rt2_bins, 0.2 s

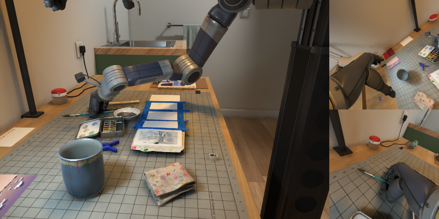R 593 -167 -3, 39 4 -92, 38 -92 12, 3, tips 18 35 105, 18 62 108, 6 44 74, -10 40 66, -22 39 60. L 391 233 374, 0 0 -100, -100 0 0, 96, tips 15 12 123, 21 -106 124, 4 -106 125, -13 -107 122, -28 -104 102. Camera 237 649 350, 8 -93 -36, -100 -9 0

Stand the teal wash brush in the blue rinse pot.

0 128 128 128 128 128 128 255 129 133 127 129 124 128 128 128 128 128 128 128 128 128 128 128 128 128 128 128 128 0 128 128 128 128 128 128 128 128 128 128 128 128 128 128 128
